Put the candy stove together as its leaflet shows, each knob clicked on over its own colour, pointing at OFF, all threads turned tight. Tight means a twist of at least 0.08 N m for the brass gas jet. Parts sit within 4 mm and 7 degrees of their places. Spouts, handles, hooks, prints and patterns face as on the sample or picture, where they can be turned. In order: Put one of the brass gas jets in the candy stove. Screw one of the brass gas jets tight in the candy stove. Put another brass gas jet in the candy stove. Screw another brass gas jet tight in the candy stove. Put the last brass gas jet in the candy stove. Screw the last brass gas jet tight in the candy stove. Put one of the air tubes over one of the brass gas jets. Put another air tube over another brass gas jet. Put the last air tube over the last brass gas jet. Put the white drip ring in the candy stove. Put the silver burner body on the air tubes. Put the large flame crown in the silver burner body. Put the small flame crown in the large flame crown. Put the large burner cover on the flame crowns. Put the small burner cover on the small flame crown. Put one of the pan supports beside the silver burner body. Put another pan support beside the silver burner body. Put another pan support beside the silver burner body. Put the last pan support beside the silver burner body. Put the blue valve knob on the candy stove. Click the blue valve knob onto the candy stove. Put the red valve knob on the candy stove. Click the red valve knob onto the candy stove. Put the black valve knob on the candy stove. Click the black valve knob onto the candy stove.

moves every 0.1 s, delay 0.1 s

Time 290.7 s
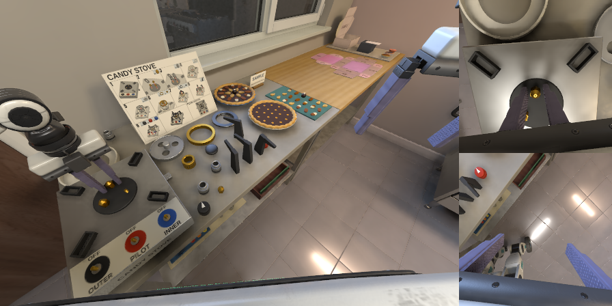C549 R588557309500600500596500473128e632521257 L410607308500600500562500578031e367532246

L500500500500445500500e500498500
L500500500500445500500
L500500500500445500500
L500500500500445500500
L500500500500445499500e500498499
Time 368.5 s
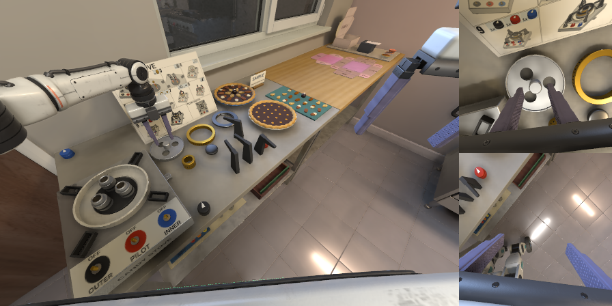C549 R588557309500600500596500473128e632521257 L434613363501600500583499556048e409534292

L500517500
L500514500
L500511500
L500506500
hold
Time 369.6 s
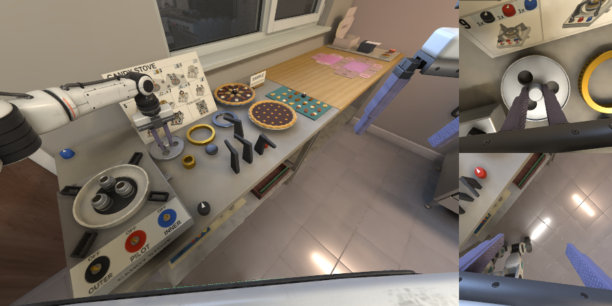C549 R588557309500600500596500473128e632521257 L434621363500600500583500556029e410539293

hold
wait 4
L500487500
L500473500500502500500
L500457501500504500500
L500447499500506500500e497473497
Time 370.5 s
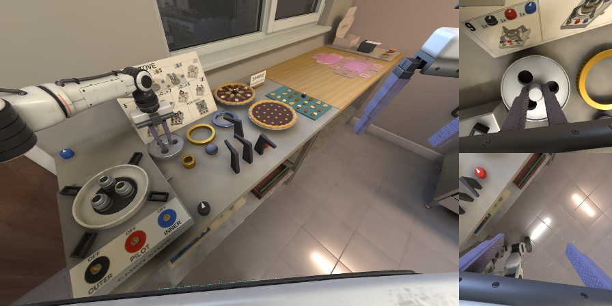C549 R588557309500600500596500473128e632521257 L434616363500600500584500555029e410536292

L498443494500507500500e492471494
L496446486500507500500e485472489
L492456473500506499500e472476481
L489466461500506499500e463481474
L486480453499507500500e459489468
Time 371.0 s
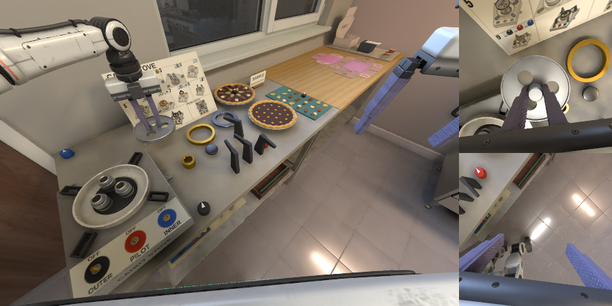C549 R588557309500600500596500473128e632521257 L432588356500600500590500544029e402522287

L485491449499507500500e460496466
L485498447499506500500e461500462
L485500447499507500500e465503461
L484501447499507500500e468507460
L484501447499507499500e471508458
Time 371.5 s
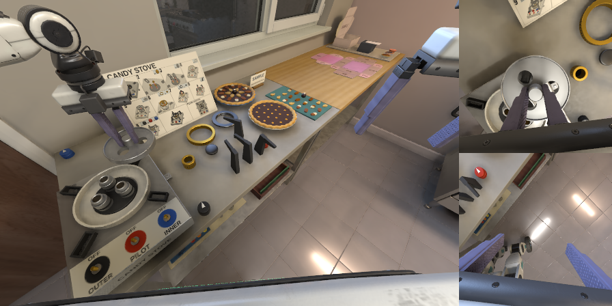C549 R588557309500600500596500473128e632521257 L424583329500600501595500532029e381520267

L485501447499506499500e475508457
L486503450499506500500
L490508465499505500500
L495512480499503500500
L498509491
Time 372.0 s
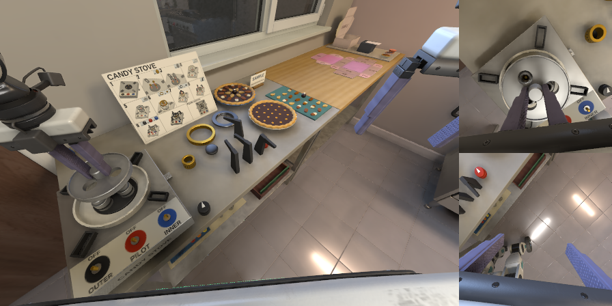C549 R588557309500600500596500473128e632521257 L416586304500600501598500521029e368525246

hold
hold
L500505500500501500500
L500512500
L500513500
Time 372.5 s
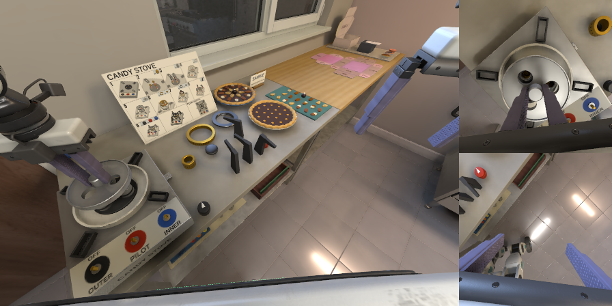C549 R588557309500600500596500473128e632521257 L415589302500600500598500519029e367527244

L500510500
L501508500
L500507499
L500504500
hold
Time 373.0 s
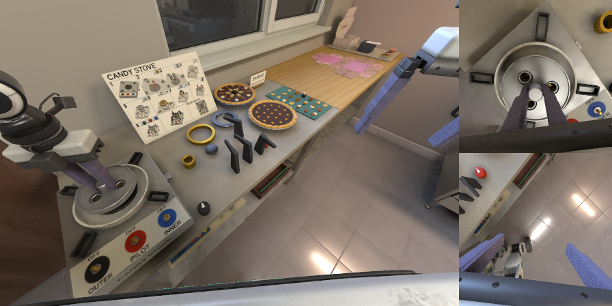C549 R588557309500600500596500473128e632521257 L415596301500600500598500519029e367529244

hold
L500499500
hold
hold
hold
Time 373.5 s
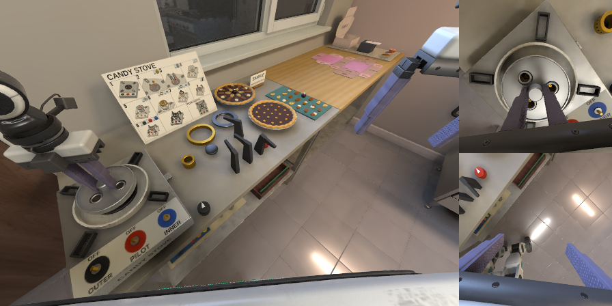C549 R588557309500600500596500473128e632521257 L415596301500600500598500519029e367529244

L500500500500500500515
hold
hold
hold
hold
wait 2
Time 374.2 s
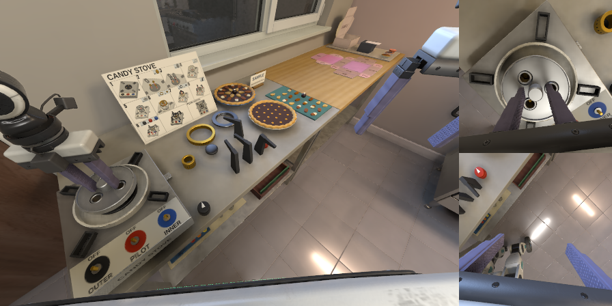C549 R588557309500600500596500473128e632521257 L415596302500600500598500519044e367529244

hold
L500491500
L500480500
L500469500
L500464500
L500468500
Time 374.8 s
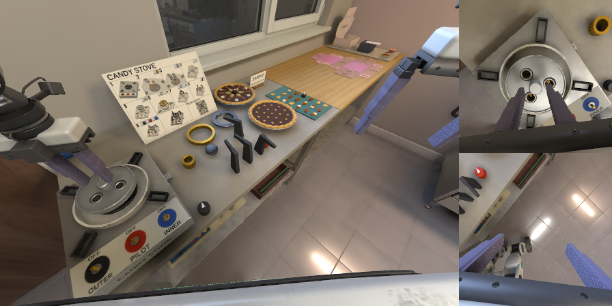C549 R588557309500600500596500473128e632521257 L415586302500600500598500519044e367527244

L500478499
L500489499
hold
hold
hold
B500500497
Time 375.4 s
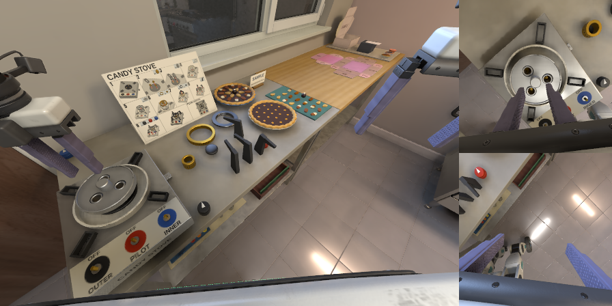C549 R588557309500600500596500473128e632521257 L415577301500600500598500519044e368524245

B500500488
B500500474
L501500501 B500500461
R502500499 B500500449
B500500440
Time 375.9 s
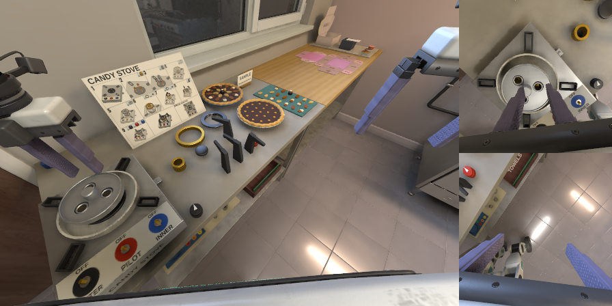C549 R588557309500600500596500473128e631521260 L415578302500600500598500519044e367524243

L501499500 B500500433
B500500429
B500500426
L500500500 B500500426
B500500430
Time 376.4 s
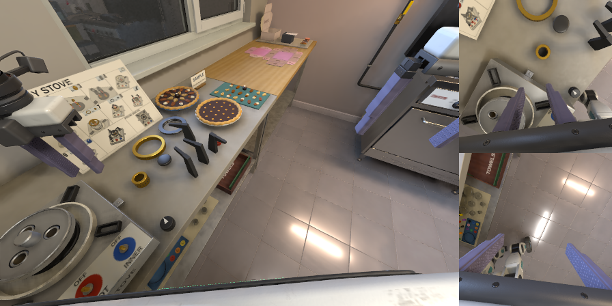C549 R588557309500600500596500473128e631522261 L416577302500600500598500519044e367524242

B500500436
B500500443
B500500453
B500500465
R499500500 L499500500 B500500478
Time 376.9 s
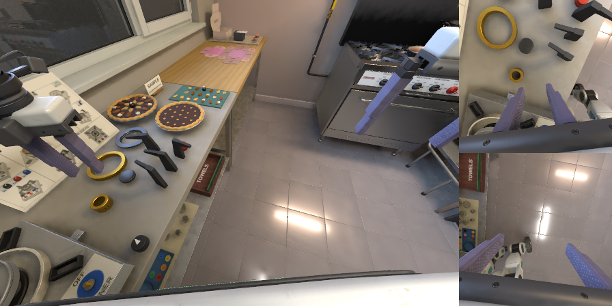C549 R588557309500600500596500473128e632522257 L416577302500600500598500519044e368524246

hold
R499500501 L498500499 B494500499
R499500501 B487500501
B487500501
hold
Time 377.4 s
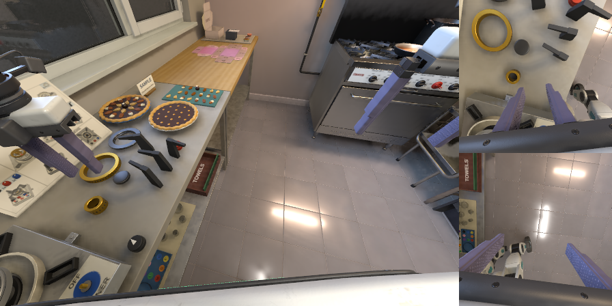C549 R588557309500600500596500473128e632521258 L415577301500600500598500519044e368524246

B499500506
L500502503 B501500514
B501500522
R499499499 B500500529
B500500537
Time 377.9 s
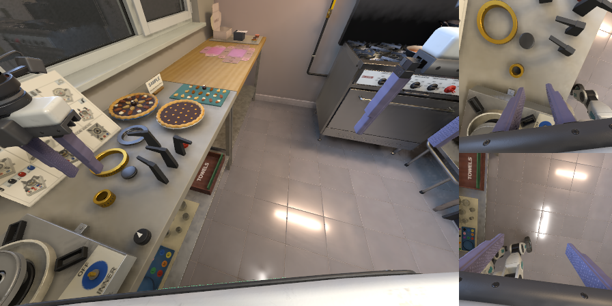C549 R588557309500600500596500473128e632521256 L415577302500600500598500519044e368524247

B500500545
L499500499 B500500552
R499500500 B500500558
B500500563
B500500568
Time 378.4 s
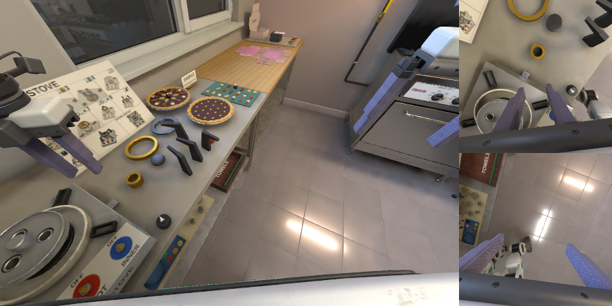C549 R587557309500600500596500473128e633521254 L415578301500600500598500519044e368525248

B500500572
B500500576
B500500578
B500500580
B500500582
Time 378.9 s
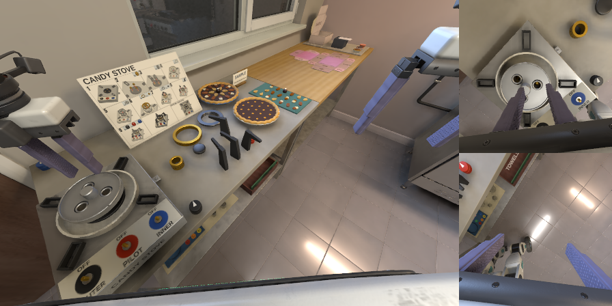C549 R587557309500600500596500473128e633521254 L415578301500600500598500519044e369525249

B500500582
B500500581
B500500580
R500500500 B500500578
B500500575
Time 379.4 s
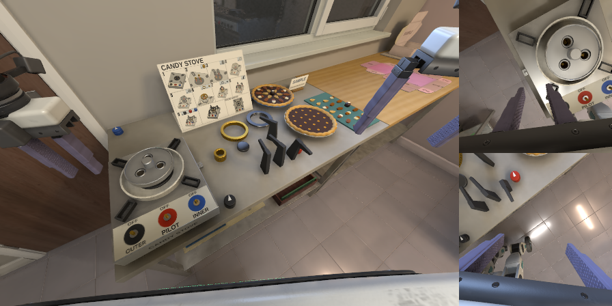C549 R587557309500600500596500473128e633521254 L415577301500600500598500519044e368525249

B500500571
B500500567
B500500562
B500500556
B500500550
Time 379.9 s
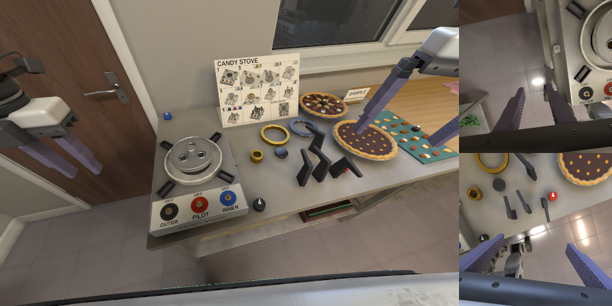C549 R587557309500600500596500473128e633521255 L415578301500600500598500519044e368525248

B500500543
R501500500 B500500536
B500500528
B500500520
R501500499 L501500501 B500500512
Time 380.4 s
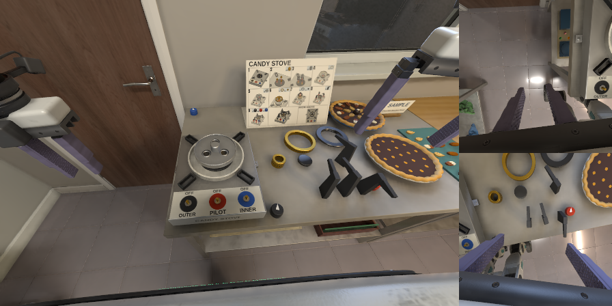C549 R588557309500600500596500473128e632521257 L415578301500600500598500519044e368525246

hold
hold
hold
hold
R500499501500500500460
R501495507500501500460
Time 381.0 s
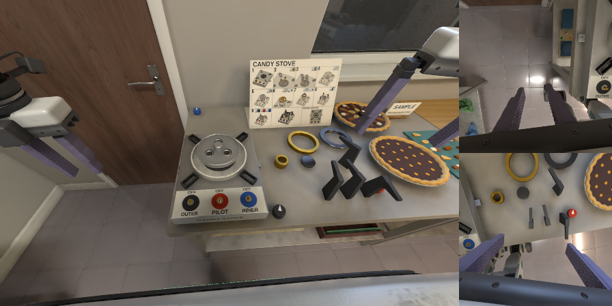C549 R588557309500600500596500473128e632521257 L415578301500600500598500519044e368524245

R502493515500503500460
R503504527500504500500
R504519538500505500500
R506527543500505500460
R506529545501505499460
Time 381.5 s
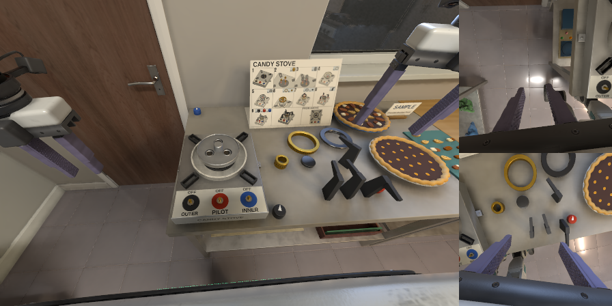C549 R589559320499600499594500467088e629520264 L415578301500600500598500519044e368524245

R505529545501506499465
R505529544501506500500e485500523
R506530544501506500500
R506531542502506499500
R505536538502506499500
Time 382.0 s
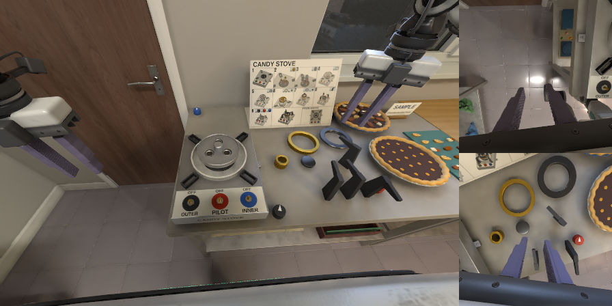C549 R592574344499600499590500457034e621521277 L415578301500600500598500519044e368524245

R504541533501505500500
R503545527501505500500
R502548520501506500500
R502550512501506500500
R501548506501505499500
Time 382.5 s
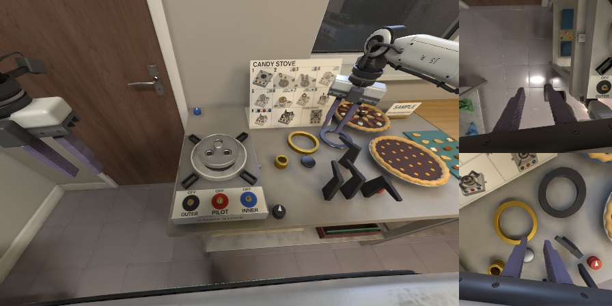C549 R594597360500600499585500448034e612529288 L415578301500600500598500519044e368524245

R501538503501504499500
R500526501501503500500
R499513500
hold
R500500500
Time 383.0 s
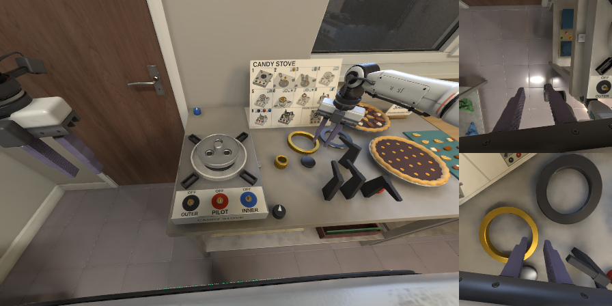C549 R594615362500600500582500442034e610537289 L415578301500600500598500519044e368524245

hold
R500501500
R500509500
R500517500
R500518500
R500514501501500500500
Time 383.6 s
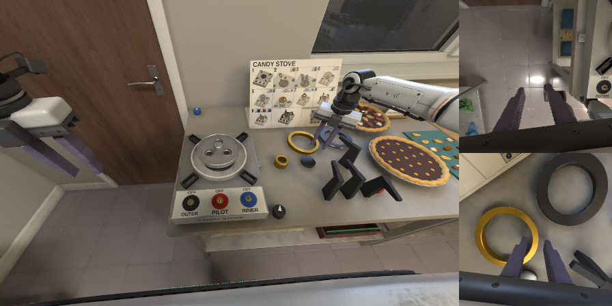C549 R594620362500600500582500442034e610538290 L415578301500600500598500519044e368524245

R500508500
R500503500
hold
R500500500500500500466
hold
hold
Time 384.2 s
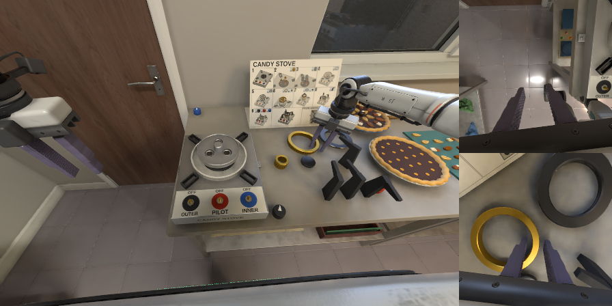C549 R594623362500600501582500442034e610540290 L415578301500600500598500519044e368524245

hold
hold
hold
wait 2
R500488500e501491500
R497475499
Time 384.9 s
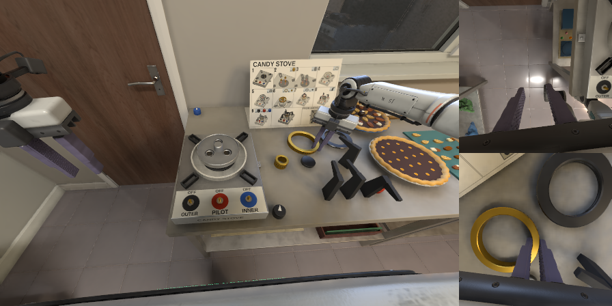C549 R594623362500600501582500442014e610540290 L415578301500600500598500519044e368524245

R485464496501499501500
R473462491500498501500
R462467488500498501500
R455476485500498501500
R452480484500498501500
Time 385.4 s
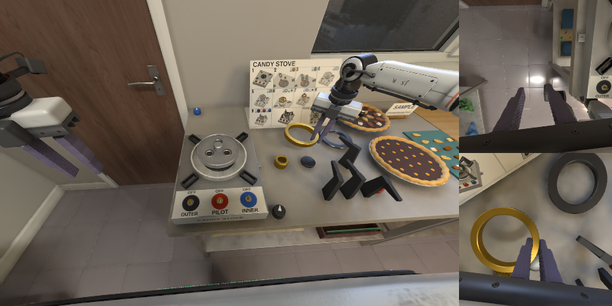C549 R584607358501600500583500444014e611532289 L415578301500600500598500519044e368524245

R452480483500498501500
R451480484500498501500
R452480484500498501500e487488508
R452480484500497501500e484486509
R453480483
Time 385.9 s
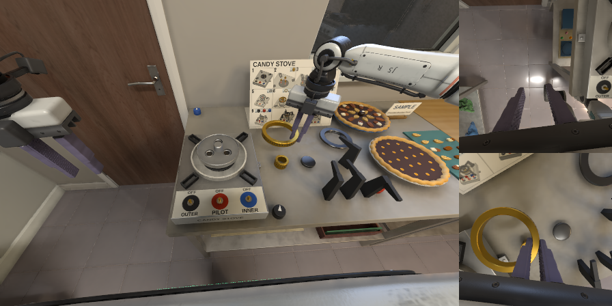C549 R558597349501600500585499447014e606527292 L415578301500600500598500519044e368524245

R452480483500498501500
R452480484500498502500
R452481484500498501500
R452480484500497501500
R452480484
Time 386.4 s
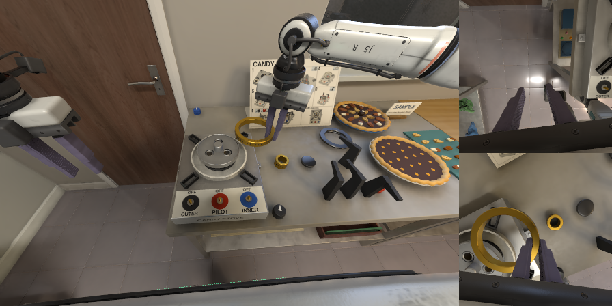C549 R532586340501600500587499451014e593520298 L415577301500600500598500519044e368524245

R453482484501498501500e470487507
R455492484501498501500e469491507
R460504486500498502500e472499507
R474515491500498502500e484506505
R490518497e495508503
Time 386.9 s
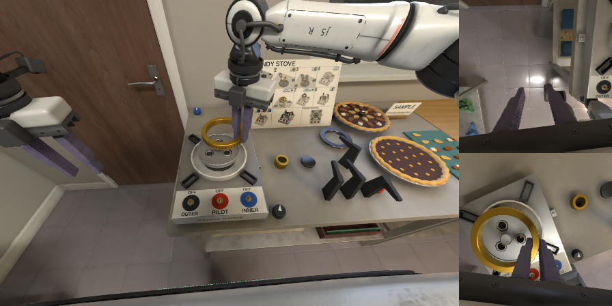C549 R506582331501600500589499455014e574517303 L415578301500600500598500519044e368525245

R498511500
R500503500
hold
hold
R501506500
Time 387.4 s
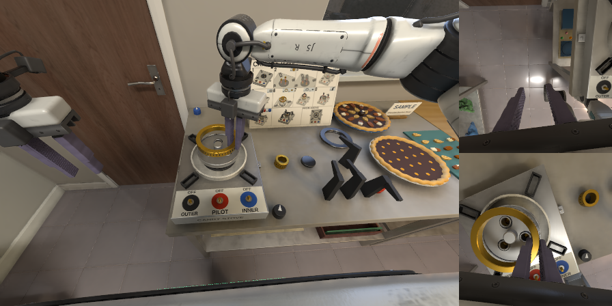C549 R504586331500600500589500455014e574518304 L415577301500600500598500519044e368524245

R501513500
R500515500
R499514500
R499512499
R500508499
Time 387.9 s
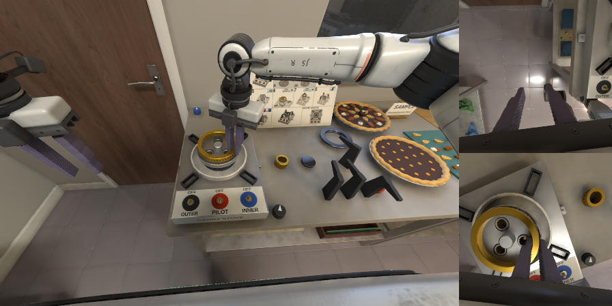C549 R504594331500600500589500455014e574521304 L415577301500600500598500519044e368524245

R500504500
hold
hold
hold
R500499500
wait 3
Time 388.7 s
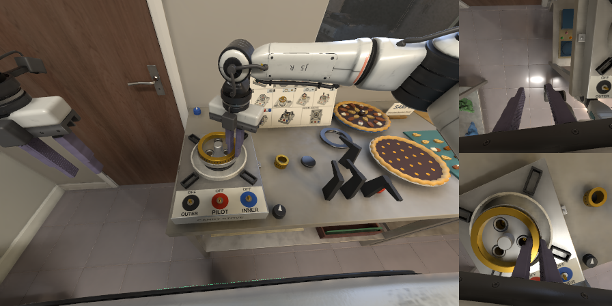C549 R504595331500600500589500455014e575522305 L415577301500600500598500519044e368524245

R500500500500500500515
hold
hold
hold
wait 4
R500489500
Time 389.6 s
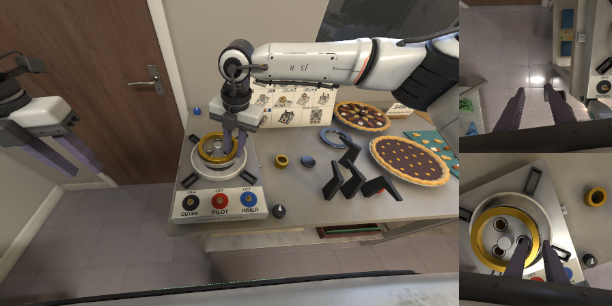C549 R504595331500600500589500455029e575522305 L415577301500600500598500519044e368524245

R503478501500499500538
R517476504
R533482507500498500500
R544496510500497500500
R549509511
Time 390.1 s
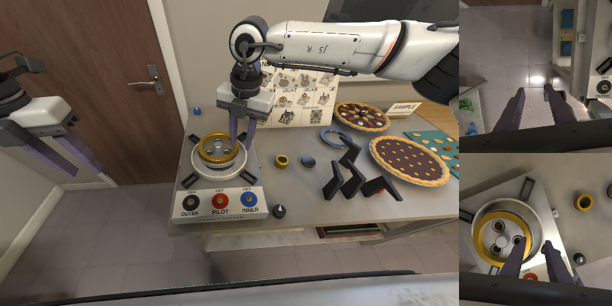C549 R512586332500600501590500457048e581519303 L415577301500600500598500519044e368524245

R551516511499498500500
R550517512499497500500
R549520512500497499500e531510485
R546524511500498499500e527508485
R537532508500498500500
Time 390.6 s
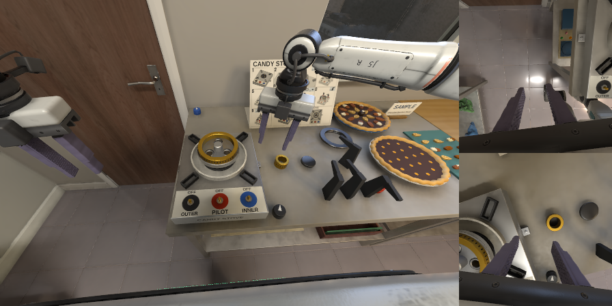C549 R539594339499600500592501462067e600525295 L415577301500600500598500519044e368524245

R527539506500498500500
R515535503500498499500
R506526502
R501513501
hold
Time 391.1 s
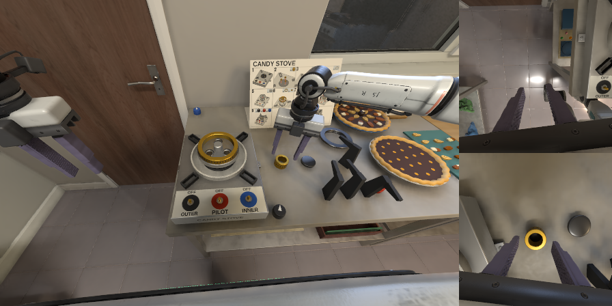C549 R551611342500600500594500465067e607532292 L415577301500600500598500519044e368524245

hold
hold
hold
R500510500500499500500
R500520500
R500522500
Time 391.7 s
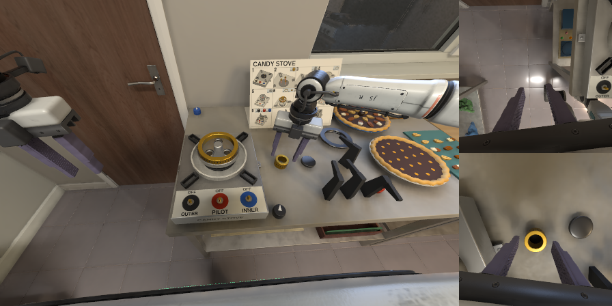C549 R551614342500600500594500465067e607533292 L415577301500600500598500519044e368524245

R500517500
R500510500
hold
hold
R500500500501500500460
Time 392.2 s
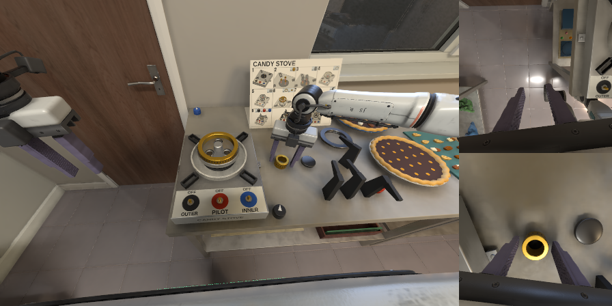C549 R551621342500600500594500466067e606537293 L415577301500600500598500519044e368524245

R500500500501500500460
R500500500500500500460
hold
R499500500500500500460
R499500500500500500490
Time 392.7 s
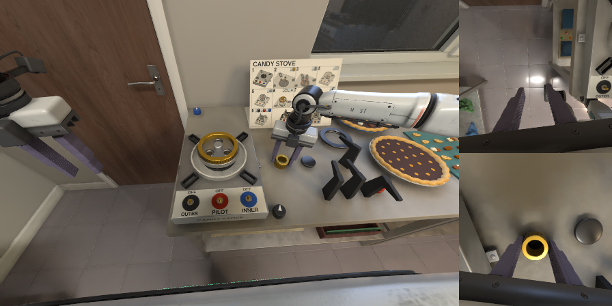C549 R551621342500600501594500466049e606537293 L415577301500600500598500519044e368524245

R499500500500500500490
R500500500500500500490
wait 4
R500489500
R499476500
R496462500500501500500
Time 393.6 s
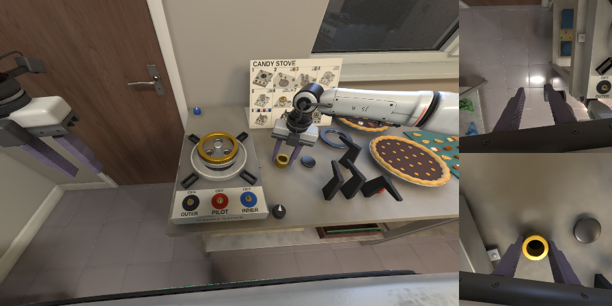C549 R551618341500600501594500465049e606536292 L415577301500600500598500519044e368524245

R492455500500502500500
R484453499500502500500e490478505
R475457498499502500500e484478508
R466463498
R460470497500502500500
